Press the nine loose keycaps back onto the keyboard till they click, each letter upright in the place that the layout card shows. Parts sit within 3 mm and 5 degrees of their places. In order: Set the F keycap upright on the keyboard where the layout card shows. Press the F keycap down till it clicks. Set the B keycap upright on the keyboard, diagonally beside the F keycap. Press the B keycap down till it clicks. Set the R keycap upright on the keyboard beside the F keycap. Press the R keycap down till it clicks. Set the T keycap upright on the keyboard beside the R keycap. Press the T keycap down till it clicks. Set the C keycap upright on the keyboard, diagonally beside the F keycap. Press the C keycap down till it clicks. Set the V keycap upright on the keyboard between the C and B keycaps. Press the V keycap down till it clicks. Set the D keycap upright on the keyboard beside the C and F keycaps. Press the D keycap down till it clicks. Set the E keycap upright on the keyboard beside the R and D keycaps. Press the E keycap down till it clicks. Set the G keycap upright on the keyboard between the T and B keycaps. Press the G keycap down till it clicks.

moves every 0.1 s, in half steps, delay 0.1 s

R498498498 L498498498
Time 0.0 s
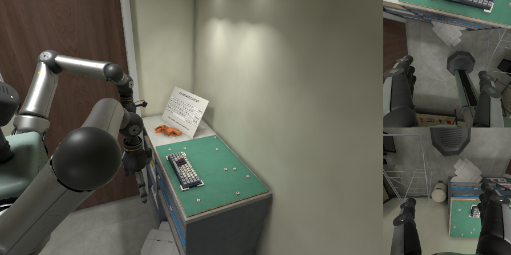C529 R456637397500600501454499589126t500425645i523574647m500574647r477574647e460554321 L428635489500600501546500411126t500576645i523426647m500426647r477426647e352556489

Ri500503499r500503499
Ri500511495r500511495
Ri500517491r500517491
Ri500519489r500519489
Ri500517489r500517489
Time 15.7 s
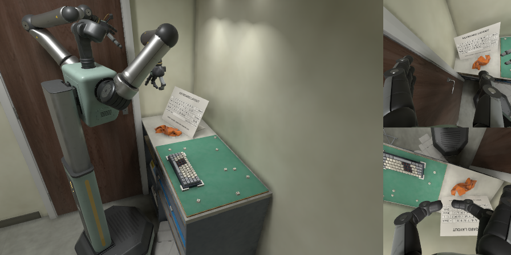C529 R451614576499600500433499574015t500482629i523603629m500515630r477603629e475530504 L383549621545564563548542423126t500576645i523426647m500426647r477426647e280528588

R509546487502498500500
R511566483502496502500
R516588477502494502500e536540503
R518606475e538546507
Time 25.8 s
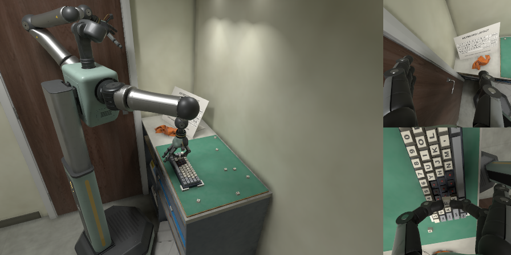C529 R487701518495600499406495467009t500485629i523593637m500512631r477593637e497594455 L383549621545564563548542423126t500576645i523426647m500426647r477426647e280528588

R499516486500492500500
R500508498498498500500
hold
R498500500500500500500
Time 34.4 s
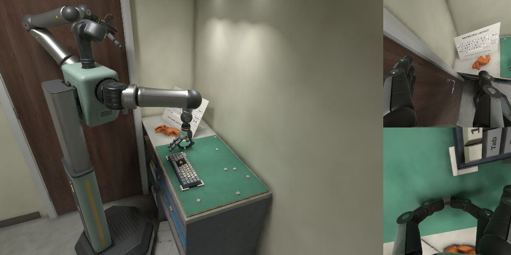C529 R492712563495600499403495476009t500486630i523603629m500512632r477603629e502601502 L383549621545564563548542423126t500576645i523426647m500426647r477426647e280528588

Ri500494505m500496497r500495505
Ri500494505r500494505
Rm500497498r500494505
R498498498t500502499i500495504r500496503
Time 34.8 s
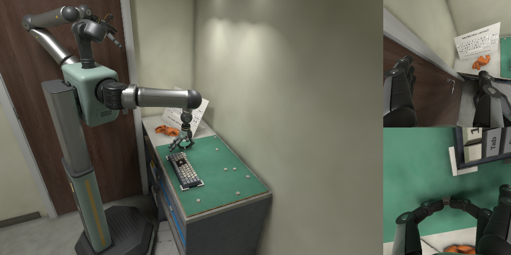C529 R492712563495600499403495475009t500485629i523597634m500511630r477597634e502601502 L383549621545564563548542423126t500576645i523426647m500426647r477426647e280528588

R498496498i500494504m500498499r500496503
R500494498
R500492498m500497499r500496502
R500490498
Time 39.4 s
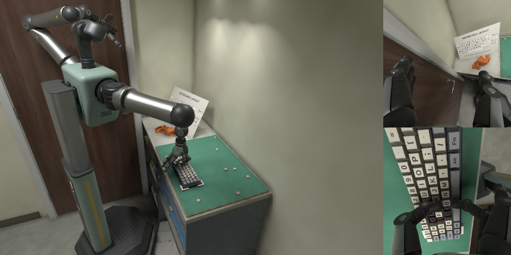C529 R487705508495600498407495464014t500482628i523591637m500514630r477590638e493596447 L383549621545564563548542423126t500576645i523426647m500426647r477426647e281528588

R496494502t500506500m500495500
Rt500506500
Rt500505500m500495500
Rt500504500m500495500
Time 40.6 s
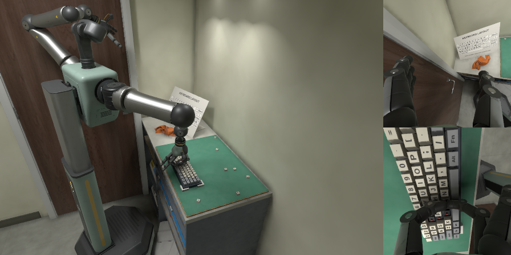C529 R487706509495600498407495464000t500491628i523599632m500505630r477600632e493596448 L383549621545564563548542423126t500576645i523426647m500426647r477426647e280528588

R498520498t500501500i500494505
R498524498i500495504r500496503e500518502
R498524498500500502500i500497502r500496503e500516500
hold
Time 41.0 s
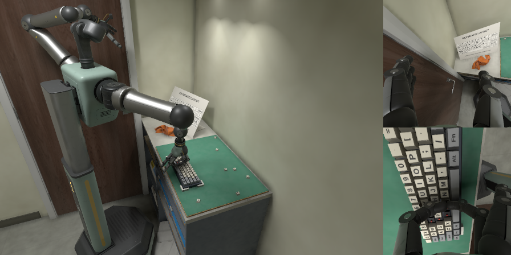C529 R487707509496600499407496464000t500491625i523593637m500505628r477594636e493598447 L382549621545564563548542423126t500576645i523426647m500426647r477426647e280528589

hold
Ri500498501
R500518498
R500498496
R506478494500504502500m500496501r500499500
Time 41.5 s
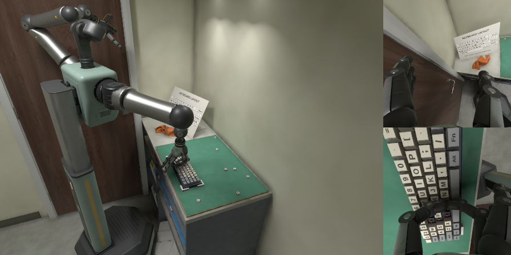C529 R487706508495600498407495464000t500491627i523591638m500505629r477593637e493598447 L382549621545564563548542423126t500576645i523426647m500426647r477426647e280528588

R534464481500520500500t500499501i500503498m500500501r500502498
R561460463500536500500t500495500i500508494m500507500r500507495
R578472448500546500500t500492500i500510492m500511500r500510492
R591484441498554500500t500493501i500509493m500510500r500508493
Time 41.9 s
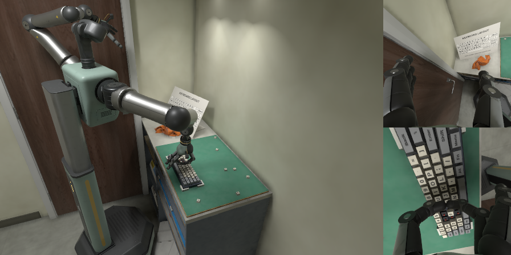C529 R499699501495600500401495488004t500487628i523597634m500509630r477599633e487596438 L383549621545564563548542423126t500576645i523426647m500426647r477426647e281528588

R593494441498556500500
R597498442500558500500r500502498
R597502442500556498500r500502498
R595504441498556498500
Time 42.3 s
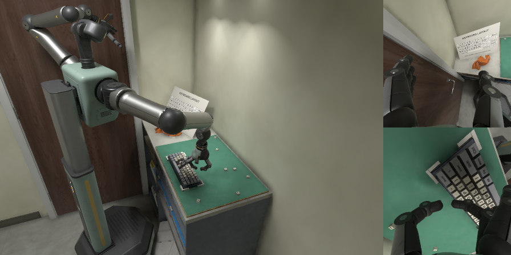C529 R520699488494600502405494530015t500483629i523602629m500516631r477598633e484596434 L383549621545564563548542423126t500576645i523426647m500426647r477426647e280528588

R595506441498556498500
R595508439498556498500r500505495
R593510441498556498500e526498530
R597512442498556498500
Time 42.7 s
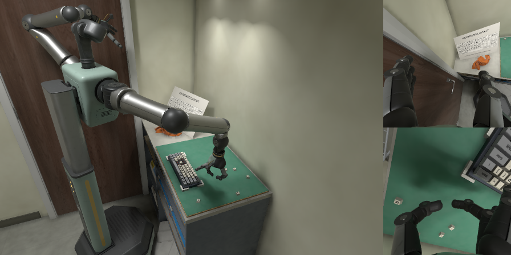C529 R541701475495600504426494567016t500482629i523602629m500516631r477597634e488596439 L383549621545564563548542423126t500576645i523426647m500426647r477426647e280528588

R595512443498554498500
R585516445498550498500
R572514456498542498500
R555512466498532498500
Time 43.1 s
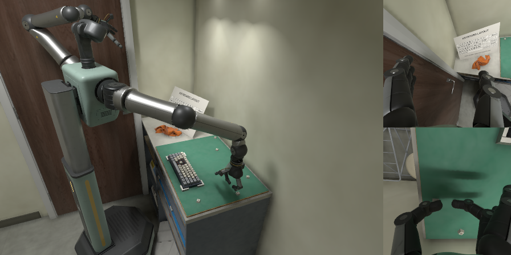C529 R560704464497600505457494590016t500482629i523602629m500516631r477598633e496600453 L383549621545564563548542423126t500576645i523426647m500426647r477426647e280528588

R532510478498520496500
R515508487498510498500
hold
R500500498
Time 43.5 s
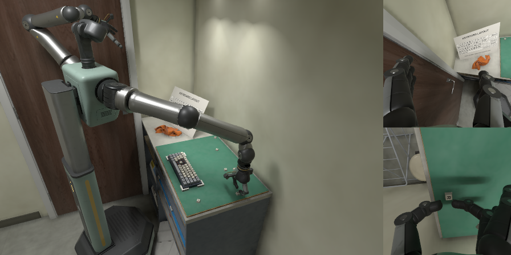C529 R565707461497600505465494594016t500482629i523602629m500516631r477598633e498603460 L383549621545564563548542423126t500576645i523426647m500426647r477426647e280528588

R498498498500500498500
hold
hold
hold
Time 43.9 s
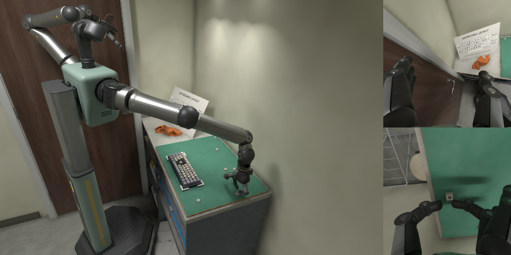C529 R565707461498600505465495594016t500482629i523602629m500516631r477598633e498603459 L383549621545564563548542423126t500576645i523426647m500426647r477426647e280528588

hold
R498498502
hold
R496496502
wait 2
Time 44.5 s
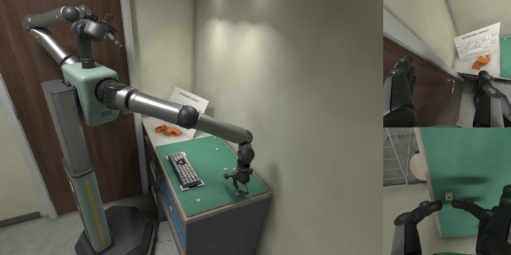C529 R565706461498600505465495594016t500482629i523602629m500516631r477598633e498603459 L383549621545564563548542423126t500576645i523426647m500426647r477426647e280528588

R498498500
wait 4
R498500504500502500500
R497504508
R497510508500502500500
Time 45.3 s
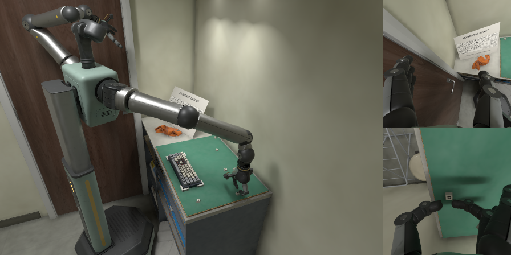C529 R565707462498600505466495594016t500482629i523602629m500516631r477598633e498603459 L383549621545564563548542423126t500576645i523426647m500426647r477426647e280528588

R497516508500502500500
R498518504
R498516502
R498512502
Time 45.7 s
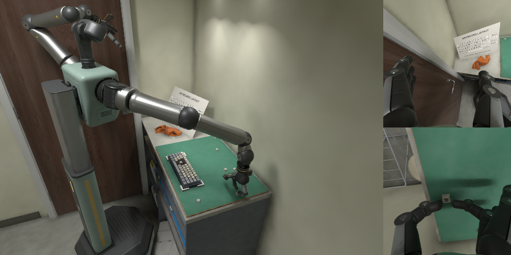C529 R565711463498600505467495594016t500482629i523602629m500516631r477598633e498606462 L383549621545564563548542423126t500576645i523426647m500426647r477426647e280528588

R498508502
R498504500
Rt500502500m500498500
Rt500505500m500495500
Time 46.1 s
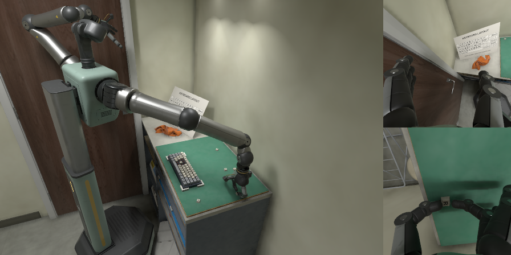C529 R565713463498600505467494594016t500482629i523602629m500516631r477598633e498607463 L383549621545564563548542423126t500576645i523426647m500426647r477426647e280528588

R498498500t500505500
R500498500t500505500m500495500
Rt500499500m500499500
Rt500501498i500497502m500496498r500503497
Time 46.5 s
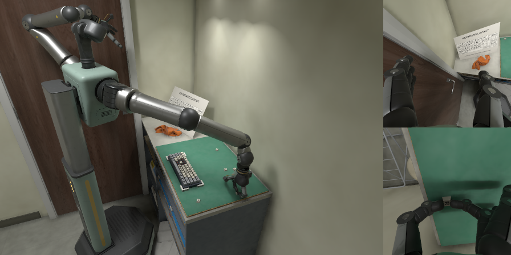C529 R565713463498600505467494594009t500486630i523602629m500513631r477598633e498607463 L383549621545564563548542423126t500576645i523426647m500426647r477426647e280528588

Ri500494505r500501499
Rt500502498i500494505m500496498r500500499
R498496500i500495504r500501500
Ri500494504r500501499
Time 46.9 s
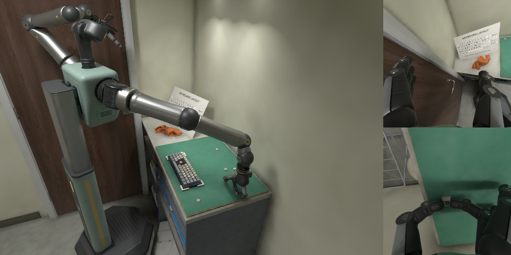C529 R565713463498600505467495594009t500485629i523597634m500512631r477595636e498607463 L383549621545564563548542423126t500576645i523426647m500426647r477426647e280528588

R498494500i500495504
R496494500t500502499r500499500
R496492500i500498502r500497502
R496490500500502500500r500495503
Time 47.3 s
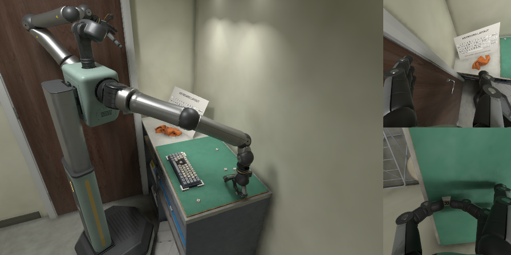C529 R565712463498600505467495594009t500485629i523592638m500512631r477595635e498607462 L383549621545564563548542423126t500576645i523426647m500426647r477426647e280528588

R492488505500506500500
R483486513500510498500i500501499r500497502
R466484523500518500500
R447480538500530500500
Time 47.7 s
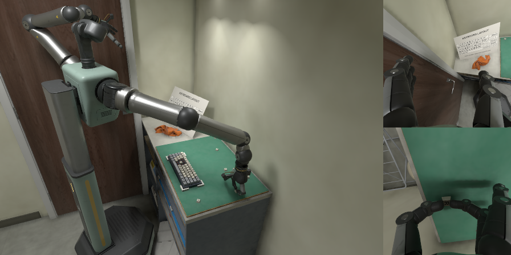C529 R561709466498600505475495597009t500485629i523592638m500512631r477591638e496603455 L383549621545564563548542423126t500576645i523426647m500426647r477426647e280528588

R429478555500542500500i500499500
R415476565500550500500
R410478571502552500500
R406480575502556500500
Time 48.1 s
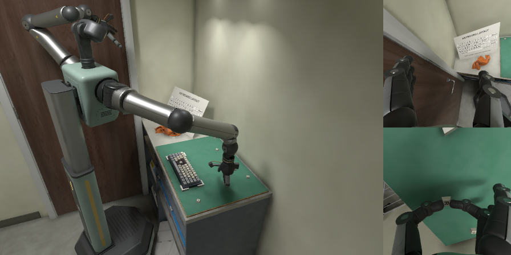C529 R545704479501600505510495599009t500485629i523591638m500512631r477591638e489599441 L383549621545564563548542423126t500576645i523426647m500426647r477426647e280528588

R408484573500556500500
R408484575500556500500
R410486573502554500500e500494496
R410488571502554500500e506494506
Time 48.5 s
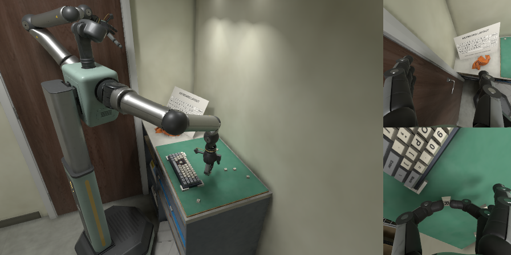C529 R525701495503600504550495587009t500485629i523591638m500512631r477591638e487598437 L383549621545564563548542423126t500576645i523426647m500426647r477426647e280528588

R408488573502556500500
R410492569500556502500
R410496571500556502500
R419500566500552500500
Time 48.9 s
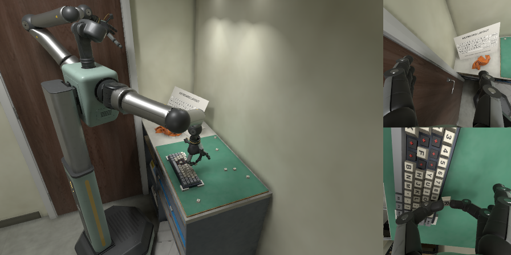C529 R506700511504600503581495559009t500485629i523591638m500512631r477591638e491599443 L383549621545564563548542423126t500576645i523426647m500426647r477426647e280528588

R434504553500542500500e526510546
R449508540502532500500e521506542
R468510524502520500500
R485512509500510500500
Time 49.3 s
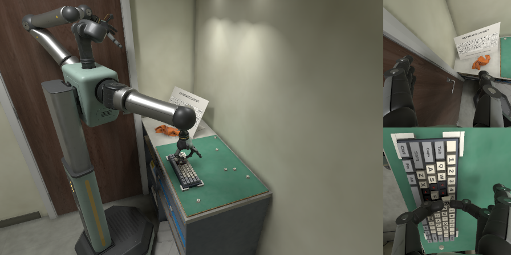C529 R494701520505600502593494537009t500485629i523591638m500512631r477591638e495601452 L383549621545564563548542423126t500576645i523426647m500426647r477426647e281528588

R494508502
hold
hold
hold
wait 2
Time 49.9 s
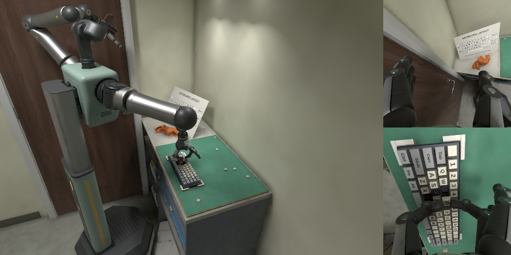C529 R494703520505600502593495536009t500485629i523591638m500512631r477591638e496601453 L383549621545564563548542423126t500576645i523426647m500426647r477426647e281528588

hold
hold
hold
hold
R500500498
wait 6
R496502500
R494506500
R494508500
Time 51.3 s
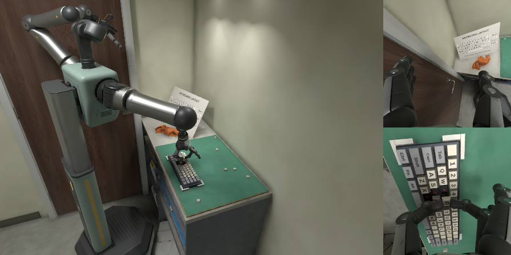C529 R494703520505600502593495536009t500485629i523591638m500512631r477591638e496602453 L383549621545564563548542423126t500576645i523426647m500426647r477426647e281528588

R496510500
R498508500
R500506500
hold
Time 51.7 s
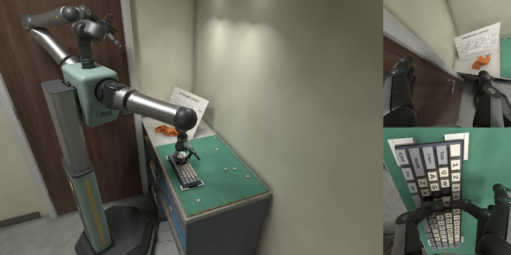C529 R493705520505600502593495536009t500485629i523591638m500512631r477591638e496602454 L383549621545564563548542423126t500576645i523426647m500426647r477426647e281528588

Rm500497499
Rt500501500m500499500
Rt500499500m500501500
hold
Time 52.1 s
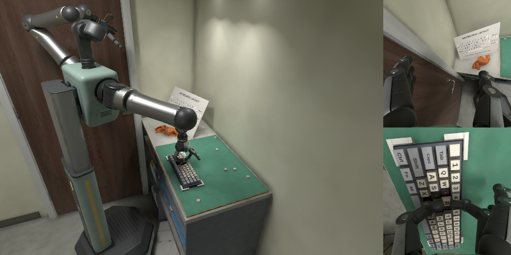C529 R493705520505600502593495536009t500485629i523591638m500512631r477591638e496602454 L383549621545564563548542423126t500576645i523426647m500426647r477426647e281528588

Rt500498500m500502500
hold
Rt500498500
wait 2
R500496500
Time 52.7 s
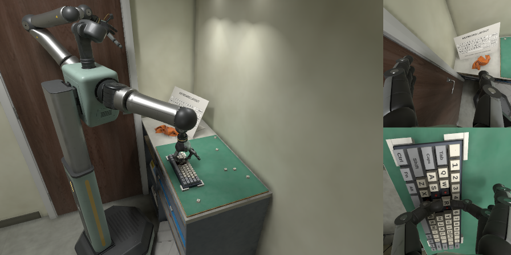C529 R493705520505600502593495536013t500483629i523591638m500513631r477591638e496602454 L383549621545564563548542423126t500576645i523426647m500426647r477426647e281528588

R502492498t500502500i500512491m500498500r500512491
R502492498t500506500m500495500
Rm500495500
Ri500504497m500495500
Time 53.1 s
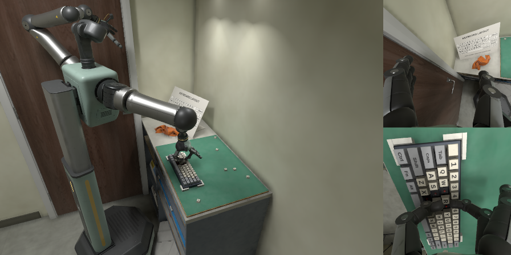C529 R494704520505600502593495536006t500487629i523601630m500510631r477601630e496602453 L383549621545564563548542423126t500576645i523426647m500426647r477426647e281528588

R500500500t500504500m500495500
Rt500503500m500495500
Rt500504500
R498504498t500504500
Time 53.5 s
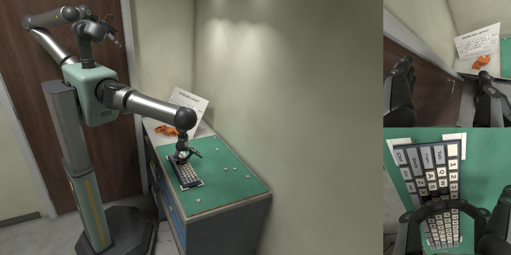C529 R494705520505600502593495536000t500490629i523603629m500505631r477602629e496602453 L383549621545564563548542423126t500576645i523426647m500426647r477426647e281528588

R498508498t500500499
R498512500t500501498i500498502m500495497r500497502
R498516500t500501499i500496503r500495504
R498520498i500495504r500494505
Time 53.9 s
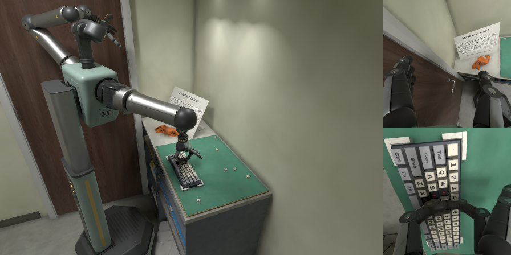C529 R494706521505600502593494536000t500491627i523601631m500505629r477600631e496603454 L383549621545564563548542423126t500576645i523426647m500426647r477426647e280528588

R498524496i500496503r500495504
Ri500494505r500494504
Ri500494505r500495504
hold
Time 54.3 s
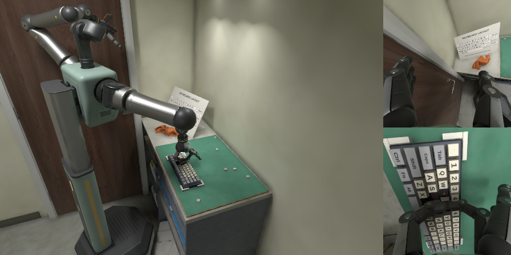C529 R494706521505600502593494536000t500491626i523595636m500505628r477593636e496603454 L382549621545564563548542423126t500576645i523426647m500426647r477426647e280528588

Ri500499501r500498502
R498518498i500502499
R500498496
R506478496500496502500i500502498r500501499
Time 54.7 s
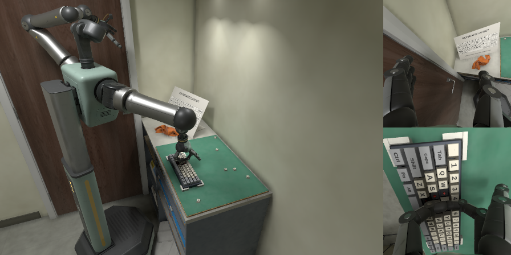C529 R494706520505600502593494536000t500491627i523594636m500505630r477592638e496603453 L383549621545564563548542423126t500576645i523426647m500426647r477426647e280528588

R537464495500480502500t500499501i500504497m500499500r500503497
R567458489500462500500t500495500i500508494m500507500r500508494
R587470485500452500500t500492500m500511500r500510492
R600484484500446500500i500507494m500510500
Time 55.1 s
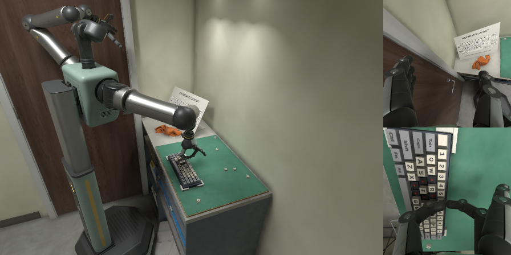C529 R507699519504600503582495557004t500487628i523598633m500509630r477599632e494600450 L383549621545564563548542423126t500576645i523426647m500426647r477426647e281528588

R608494484500440500500i500504496
R611500487500440500500i500504496r500504497e510490521
R610504485500440500500
R606506484500440498500r500503497
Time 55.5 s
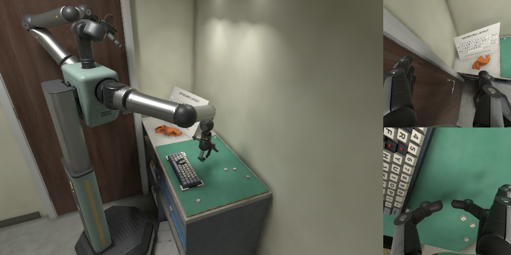C529 R531698515501600505549495587015t500483628i523599632m500516631r477602630e496598454 L383549621545564563548542423126t500576645i523426647m500426647r477426647e280528588

R608510482500440498500
R610512483500440498500
R604516484498442500500
R598516484498446498500
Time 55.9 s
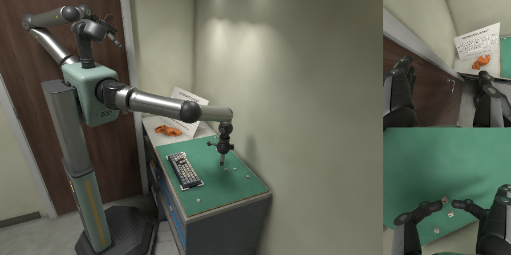C529 R554702512499600505506495600016t500482628i523599632m500516631r477603629e501600469 L383549621545564563548542423126t500576645i523426647m500426647r477426647e280528588

R581514486500456498500
R563514489500466498500
R539510493498478498500
R518506495498490498500e497510536
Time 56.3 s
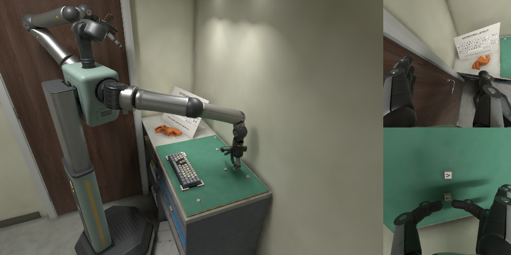C529 R568706511498600505480494598016t500482628i523599632m500516631r477603629e503605488 L383549621545564563548542423126t500576645i523426647m500426647r477426647e280528588

R506502496e497500510
R500500496500500498500
hold
hold
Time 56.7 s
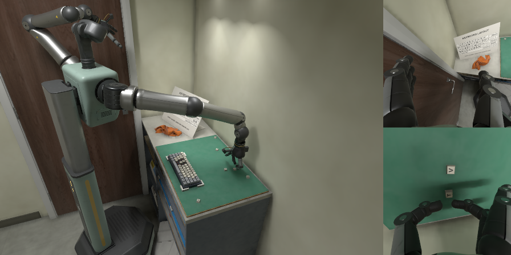C529 R569706510499600505478495597016t500482628i523599632m500516631r477603629e503605489 L383549621545564563548542423126t500576645i523426647m500426647r477426647e280528588

hold
R494508506
R491520509
R493524507
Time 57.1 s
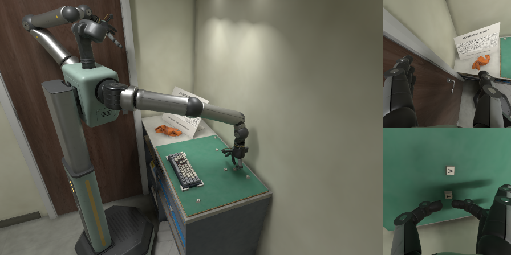C529 R568709511498600505478495598016t500482628i523599632m500516631r477603629e503606490 L383549621545564563548542423126t500576645i523426647m500426647r477426647e280528588

R496522504
R496518502
R498510502
R500504500
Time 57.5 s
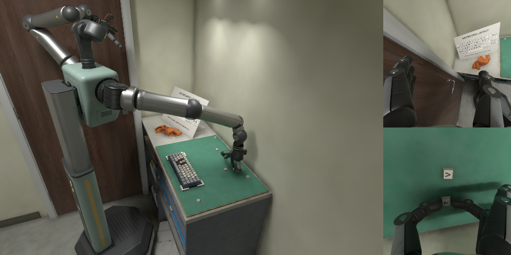C529 R568713512498600505479495598016t500482628i523599632m500516631r477603629e502610492 L383549621545564563548542423126t500576645i523426647m500426647r477426647e280528588

Rt500502500i500503497m500498500
Rt500505500m500495500
R500498500
Rm500495500
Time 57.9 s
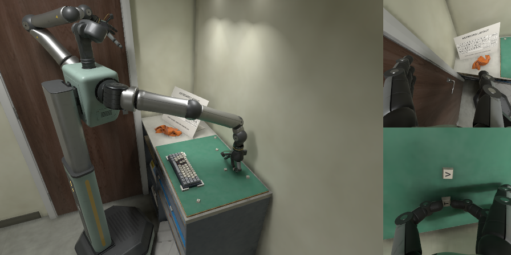C529 R569713512499600505479495598010t500485629i523599633m500513631r477603629e502610493 L383549621545564563548542423126t500576645i523426647m500426647r477426647e280528588

Rt500499500m500499499
Rt500500499i500502498m500496498r500497503
Ri500500499r500494505
Rt500502499i500499501
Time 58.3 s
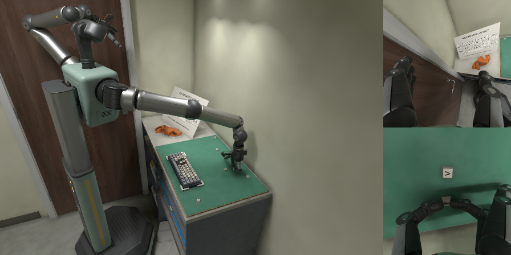C529 R569713512499600505479495598010t500485629i523597634m500512630r477601631e502610494 L383549621545564563548542423126t500576645i523426647m500426647r477426647e280528588

Rr500495504
R498496498i500501500r500494504
Rr500494504
R498494500
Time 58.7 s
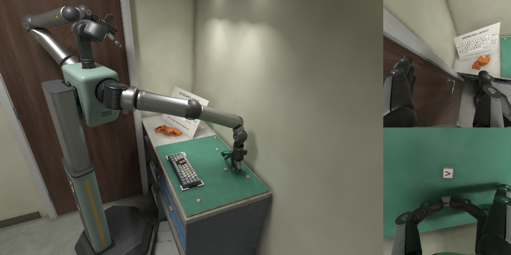C529 R569713512499600505479495598009t500485629i523596635m500512631r477593636e502610493 L383549621545564563548542423126t500576645i523426647m500426647r477426647e280528588

R496492500i500497502
R496490500
R492488497500496500500i500496503
R484482499500492500500
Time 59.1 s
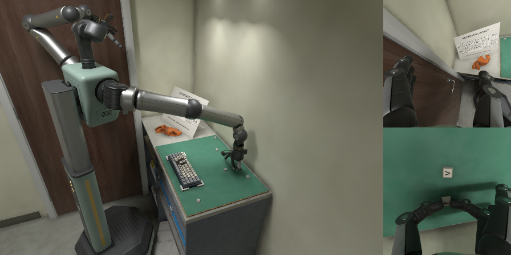C529 R568711512499600505477495597009t500485629i523593636m500512631r477591637e502608491 L383549621545564563548542423126t500576645i523426647m500426647r477426647e280528588

R468476499500482500500
R448474500500468500500
R428472502502454502500
R411474503502444502500
